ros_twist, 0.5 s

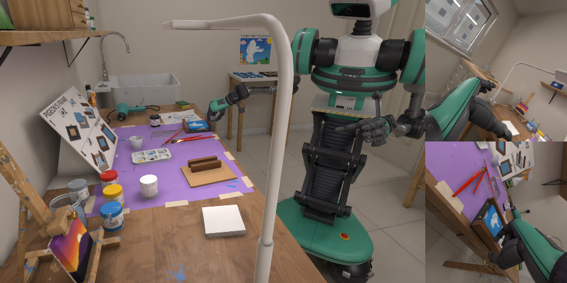R 169 -592 793, -32 -42 -85, 68 -72 10, 13, tips 15 28 124, 14 69 125, 7 43 74, -10 40 66, -21 39 59. L 474 46 962, 65 -75 -12, -74 -58 -35, 96, tips 15 12 123, 21 -106 124, 4 -106 125, -13 -107 122, -28 -104 102. Base. Camera 1264 32 1223, -79 -46 -41, -50 87 1

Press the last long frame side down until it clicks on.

right_twist: {linear: {x: 0.021, y: 0.002, z: 0.060}, angular: {x: 0.01, y: 0.00, z: 0.09}}
right_gripper: {position: 0.010}
right_thumb: {thumb_x: 0.000, thumb_y: 0.000, thumb_z: 0.000}
right_index: {index_x: 0.000, index_y: -0.008, index_z: -0.001}
right_middle: {middle_x: 0.000, middle_y: 0.000, middle_z: 0.000}
right_ring: {ring_x: 0.000, ring_y: 0.000, ring_z: 0.000}
right_little: {little_x: 0.000, little_y: 0.000, little_z: 0.000}
left_twist: {linear: {x: 0.000, y: 0.000, z: 0.000}, angular: {x: 0.00, y: 0.00, z: 0.00}}
left_gripper: {position: 0.096}
left_thumb: {thumb_x: 0.000, thumb_y: 0.000, thumb_z: 0.000}
left_index: {index_x: 0.000, index_y: 0.000, index_z: 0.000}
left_middle: {middle_x: 0.000, middle_y: 0.000, middle_z: 0.000}
left_ring: {ring_x: 0.000, ring_y: 0.000, ring_z: 0.000}
left_little: {little_x: 0.000, little_y: 0.000, little_z: 0.000}
cmd_vel: {linear: {x: 0.000, y: 0.000}, angular: {z: 0.000}}
